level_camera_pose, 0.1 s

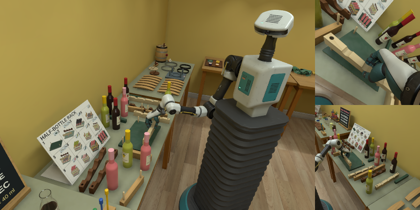R 25 804 1142, 9 100 -2, -98 10 16, 19, tips 15 30 124, 21 65 125, 4 63 126, -12 61 122, -28 62 109. Base. Camera 902, 4 48 87, 100 -7 0
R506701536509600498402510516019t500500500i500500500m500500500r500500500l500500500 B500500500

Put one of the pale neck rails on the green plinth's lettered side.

R506701536509600498402510516004t500523492i499487496m500492497r500495498l500501500
